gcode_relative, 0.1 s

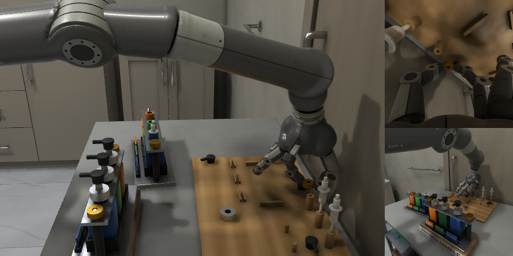R 833 263 58, 13 25 -96, -89 45 0, 21, tips 0 -24 175, 30 112 167, 0 20 178, -30 112 167. Camera 748 -539 537, -20 89 -42, 98 22 0

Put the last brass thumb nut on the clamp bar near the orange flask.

G91 G1 X-18.1 Y7.9 Z19.8 A0.0 B0.0 C2.3 S6.5
M100 (index) 0.0 -2.9 2.0
M100 (middle) 0.0 1.1 0.0
M100 (ring) 0.0 -2.1 1.5
